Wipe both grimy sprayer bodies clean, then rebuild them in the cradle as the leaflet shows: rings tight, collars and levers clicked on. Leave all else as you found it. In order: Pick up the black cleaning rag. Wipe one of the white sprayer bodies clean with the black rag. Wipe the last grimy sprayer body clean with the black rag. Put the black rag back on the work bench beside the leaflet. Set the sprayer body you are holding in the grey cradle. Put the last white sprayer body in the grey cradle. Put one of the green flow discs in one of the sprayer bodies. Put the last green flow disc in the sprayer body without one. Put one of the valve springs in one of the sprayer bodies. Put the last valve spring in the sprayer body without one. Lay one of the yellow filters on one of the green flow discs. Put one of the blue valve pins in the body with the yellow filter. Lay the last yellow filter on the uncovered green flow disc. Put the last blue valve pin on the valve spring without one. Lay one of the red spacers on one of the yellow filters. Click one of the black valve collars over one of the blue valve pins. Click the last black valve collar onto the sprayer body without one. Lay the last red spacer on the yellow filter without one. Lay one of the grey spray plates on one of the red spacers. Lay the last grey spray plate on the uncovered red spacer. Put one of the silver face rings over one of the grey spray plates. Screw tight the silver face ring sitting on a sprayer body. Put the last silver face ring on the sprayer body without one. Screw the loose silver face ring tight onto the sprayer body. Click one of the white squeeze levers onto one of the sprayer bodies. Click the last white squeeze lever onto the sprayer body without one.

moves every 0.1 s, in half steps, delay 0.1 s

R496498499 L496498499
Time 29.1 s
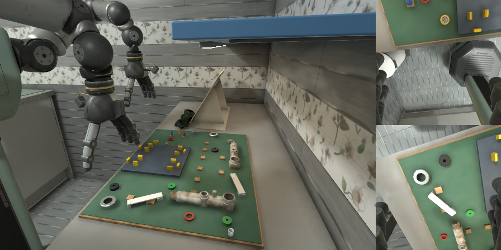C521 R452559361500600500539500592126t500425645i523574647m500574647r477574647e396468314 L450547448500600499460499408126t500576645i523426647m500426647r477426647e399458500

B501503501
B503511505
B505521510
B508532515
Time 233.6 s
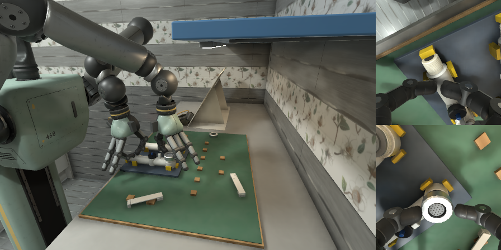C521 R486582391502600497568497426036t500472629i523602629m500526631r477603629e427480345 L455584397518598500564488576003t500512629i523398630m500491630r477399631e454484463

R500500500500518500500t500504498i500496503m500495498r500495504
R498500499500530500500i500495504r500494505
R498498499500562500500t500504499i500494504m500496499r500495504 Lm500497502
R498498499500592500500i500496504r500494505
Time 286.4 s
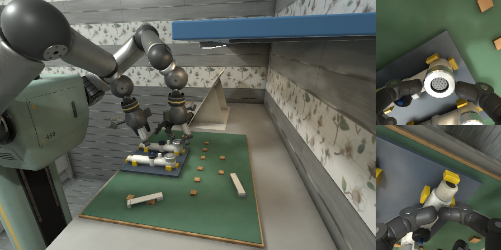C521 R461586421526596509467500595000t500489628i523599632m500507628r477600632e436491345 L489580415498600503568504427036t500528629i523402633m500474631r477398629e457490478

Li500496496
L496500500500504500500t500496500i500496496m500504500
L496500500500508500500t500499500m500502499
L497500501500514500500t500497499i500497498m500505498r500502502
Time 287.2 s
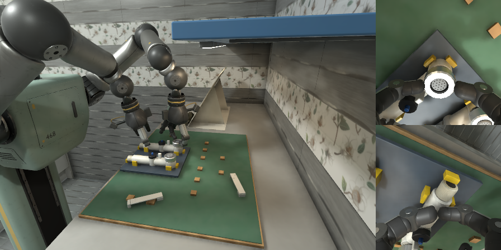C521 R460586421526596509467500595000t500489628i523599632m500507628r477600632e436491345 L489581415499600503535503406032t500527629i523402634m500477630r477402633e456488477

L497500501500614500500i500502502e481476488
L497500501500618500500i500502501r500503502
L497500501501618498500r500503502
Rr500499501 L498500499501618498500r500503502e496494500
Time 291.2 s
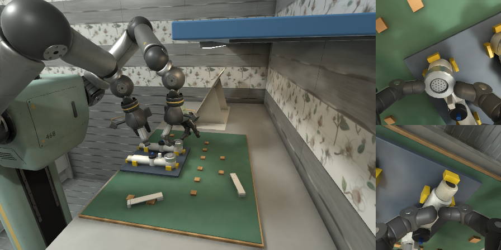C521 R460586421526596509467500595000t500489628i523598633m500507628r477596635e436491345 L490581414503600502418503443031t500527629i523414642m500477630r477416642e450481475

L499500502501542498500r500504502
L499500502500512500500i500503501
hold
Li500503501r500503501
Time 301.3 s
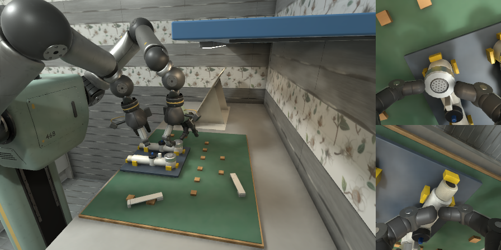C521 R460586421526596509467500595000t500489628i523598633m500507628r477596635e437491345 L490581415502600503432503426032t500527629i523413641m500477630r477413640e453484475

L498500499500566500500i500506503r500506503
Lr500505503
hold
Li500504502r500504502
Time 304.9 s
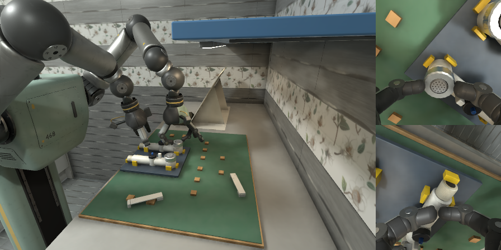C521 R460585421526596509467500595000t500489628i523598633m500507628r477596635e436491345 L490581414503600501409503458032t500527629i523413641m500477630r477417642e450481475

Li500500499r500505503
Lt500495499i500499499m500506498r500503501
L499500502501494498500t500498499m500502499r500499500
L499500502498482499500t500501500i500500501m500499500r500497498
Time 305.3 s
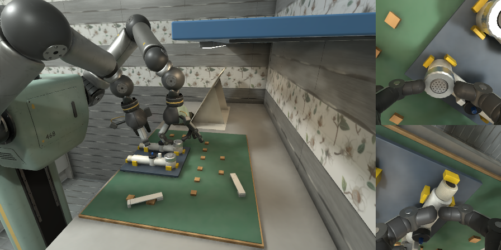C521 R460586421526596509467500595000t500489628i523598633m500507628r477596635e436491345 L490581414503600502409503458032t500527629i523415642m500477630r477421645e450481474

L499500502498450499500
L499500502498420499500t500501500m500498500
L497500501497404501500t500501500m500498500
L497500501499402502500t500501500
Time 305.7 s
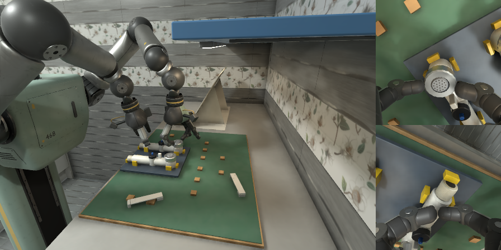C521 R460586421526596509467500595000t500489628i523598633m500507628r477596635e437491345 L490581415502600501436503423034t500528629i523415643m500476630r477418643e452483476

L498500499499406502500i500499499e515516500
L496500498500404500500t500501500
L496498500502404501500i500498499
L496500500502402501500t500499500i500495497m500499500r500495498
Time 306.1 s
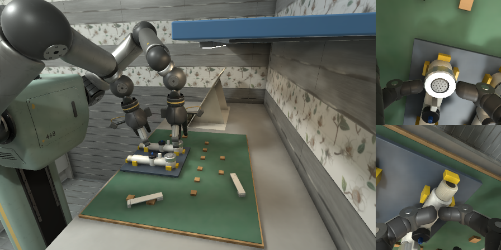C521 R460586421526596509467500595000t500489628i523598633m500507628r477596635e437491345 L489581415500600502504502400036t500529629i523418644m500475630r477418643e455487478

L498500499502404501500t500499500i500495497r500493497
L498498499502412501500i500491494r500492496e512516498
L498500499501444498500
L498498499501480498500i500496497
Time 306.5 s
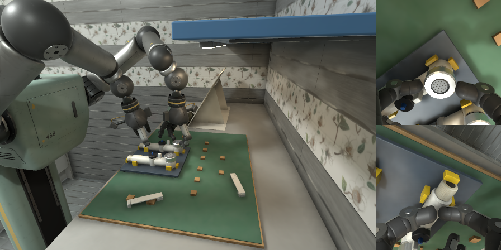C521 R461586421526596509467500595000t500489628i523598633m500507628r477596635e436491345 L489581415497600502565503424036t500529629i523411640m500474630r477411639e458491478

Li500497498
Lt500499500i500497498
Li500487489m500501500r500488490
L498500499500504500500
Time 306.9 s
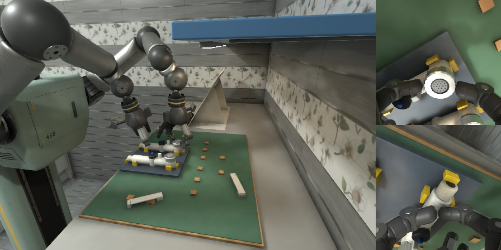C521 R461586421526596509467500595000t500489628i523598633m500507628r477596635e436491345 L489581415498600503568503427036t500528629i523408638m500474630r477409638e458491478

L498500499500510500500t500497499i500492493m500503499r500491493
L497498501500518500500t500496499i500497498m500505499r500501501
L497498501500530500500i500500499
L497500501500562500500t500496499i500501501m500504499r500506505
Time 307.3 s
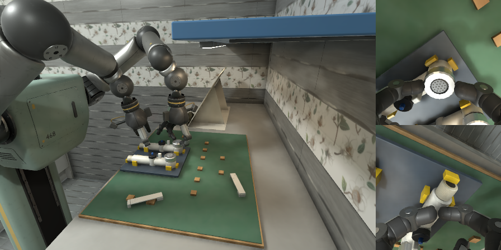C521 R460586421526596509467500595000t500489628i523598633m500507628r477596635e436491345 L489581415498600503560503420032t500527629i523402633m500478630r477400631e458491478

L498500499500596500500t500495499i500504503m500505499r500506505
L498500499502612501500t500494498i500506505m500505498r500506505e483476484
L497498501502618501500t500493498i500506505m500507498r500507505
L497500501500616500500i500506504r500507504
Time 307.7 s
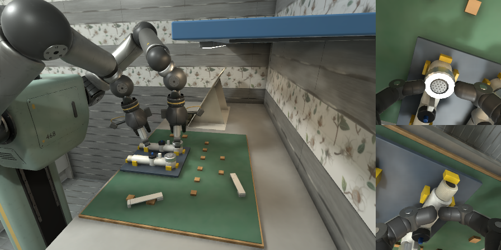C521 R460586421526596509467500595000t500489628i523598633m500507628r477596635e436491345 L490581415501600504482504402032t500527629i523407637m500478630r477408638e454486476

L497500501500618500500i500503502m500508497r500506504
L497500501500616500500i500503502r500507504e482478491
L497500501500610500500i500504502r500507504
L497500501501568498500r500505502
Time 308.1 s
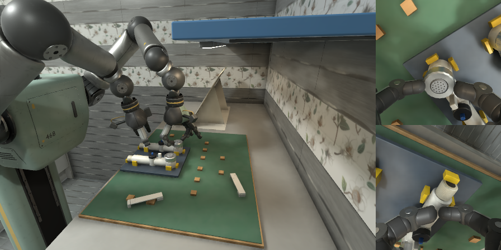C521 R460586421526596509467500595000t500489628i523598633m500507628r477596635e437490345 L490581414503600501414503449031t500527629i523412640m500477630r477416643e450481475

L499500502i500503502r500504502
L499500502500504500500i500504502m500508496r500503501
Lr500504501
hold
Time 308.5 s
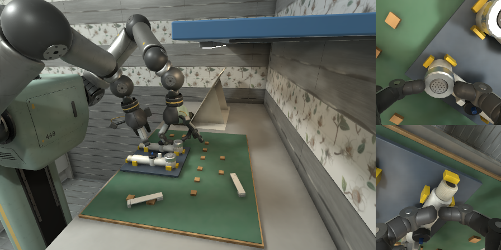C521 R460586421526596509467500595000t500489628i523598633m500508628r477596635e437491345 L490581414503600501409503459031t500527629i523418643m500477631r477422645e450480475

L499500502500498500500t500495498m500506497r500501500
L499500502500492500500t500498499i500499500m500502499r500498500
L499500502500482500500t500501500i500498499m500499500
L499500502500452500500
L499500502498420499500t500501500m500498500
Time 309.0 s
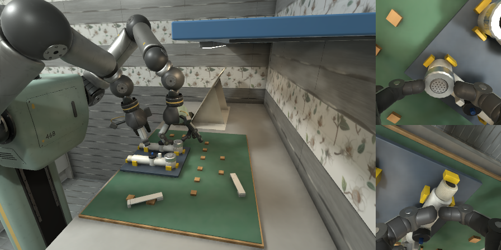C521 R460586421526596509467500595000t500489628i523598633m500507628r477596635e437491345 L490581415503600502414503449032t500527629i523417643m500477630r477420644e451482475

L497500501497406501500t500502500
L497500501499404502500m500498500
L498500499500404500500e515516500
L498500499500404500500t500501500
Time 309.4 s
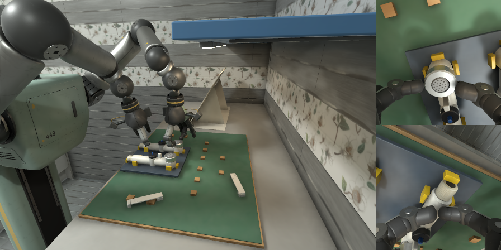C521 R461586421526596509467500595000t500489628i523598633m500507628r477596635e437490345 L490581415501600502468502405036t500529629i523416643m500475631r477420645e455486477

L496500500500404500500
L496500500500406500500t500499500i500491494m500499500r500489494
L496498498502404501500i500490494r500488493
L496498498502410501500t500498500r500489493e510514496
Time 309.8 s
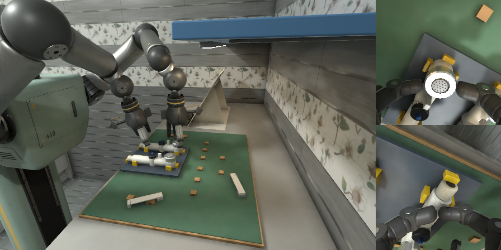C521 R460586421526596509467500595000t500489628i523598633m500507628r477596635e437490345 L489581415499600502539502408037t500529629i523412640m500474631r477415642e458490478

L498500499502442501500t500499500
Lt500499500
hold
hold
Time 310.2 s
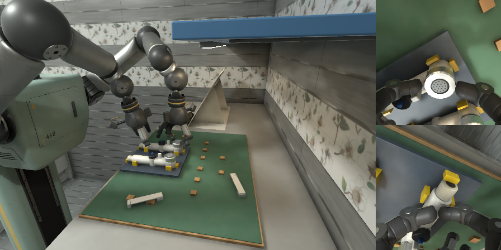C521 R460586421526596509467500595000t500489628i523598633m500507628r477596635e437491345 L489581415497600503568504427037t500529629i523406636m500474631r477408637e459491478

L498498499500506500500i500491493m500504500r500490492
L498498499500510500500t500498499i500492493m500502499
L498500499500518500500t500496499i500495496m500505498r500495496
L498500499500530500500i500503502r500503503
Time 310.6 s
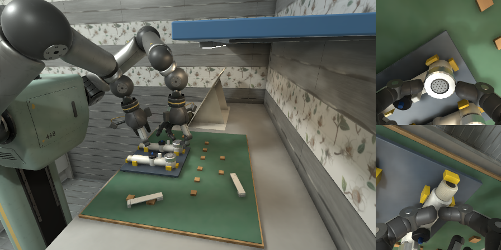C521 R460586421526596509467500595000t500489628i523598633m500507628r477596635e437491345 L489581415498600503565504424035t500528629i523401632m500476630r477401632e458491478

L497498501500562500500t500496499i500506505m500504499r500504504
L497498501500594500500r500506504
L497500501500610500500i500506504r500505504e483478489
L498500499500614500500i500504503r500504503
